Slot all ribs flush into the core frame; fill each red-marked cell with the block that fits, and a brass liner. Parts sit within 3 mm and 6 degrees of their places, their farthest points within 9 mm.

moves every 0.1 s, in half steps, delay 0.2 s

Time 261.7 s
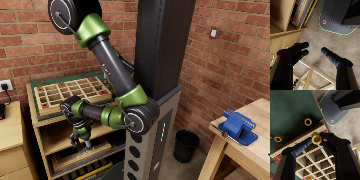C529 R459633509503600495517494402015t500487644i512520647m488517646e539608481 L443668404482598510584521450033t500525645i512476646m488476646e510585366

hold
hold
hold
hold
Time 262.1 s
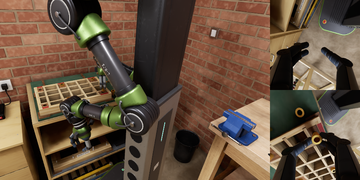C529 R456637505503600494520493402015t500487644i512520647m488517646e538608482 L443668404482598510584521450033t500525645i512476646m488476646e510585366

hold
R496502502498500498500
R494504504496500496500t500527486i500470485
R494508504
R498512502
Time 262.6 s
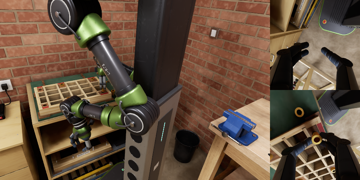C529 R455638505504600492520492402015t500486644i512520646m488516646e538609482 L443668404482598510584521450033t500525645i512476646m488476646e510585366

R500514502
R502514500
R502514500
R502516500
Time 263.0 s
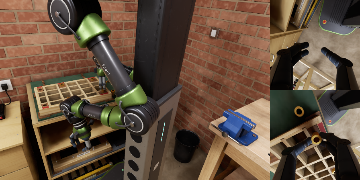C529 R455640506504600492520491402015t500486644i512519646m488516646e537609482 L443668404482598510584521450033t500525645i512476646m488476646e510585366

R502518500
R502520500
R502522500
R500500500500500500500
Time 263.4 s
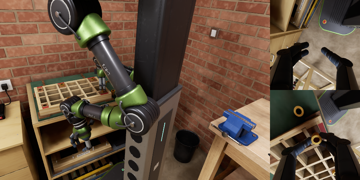C529 R455641505504600492520491402014t500486644i512519646m488515646e538609482 L443668404482598510584521450033t500525645i512476646m488476646e510585366

hold
hold
Rm500478489
hold
